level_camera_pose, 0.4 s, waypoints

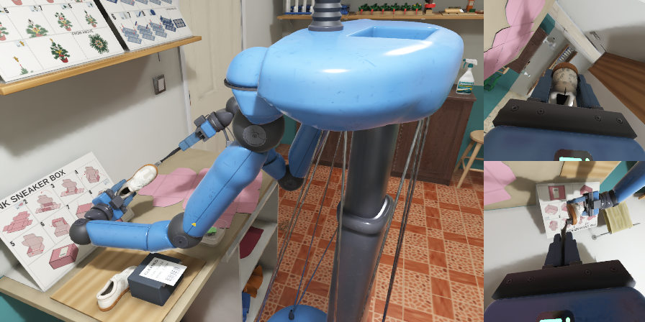R -212 470 1044, -83 55 -10, 2 -15 -99, 9. L -417 605 988, 28 -4 96, -51 -85 11, 45. Base. Camera 807, -1 46 89, 100 3 0
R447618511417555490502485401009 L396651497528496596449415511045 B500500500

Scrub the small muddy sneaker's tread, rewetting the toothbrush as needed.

R446618511417554489503485401000 L396651497527496596449415511035
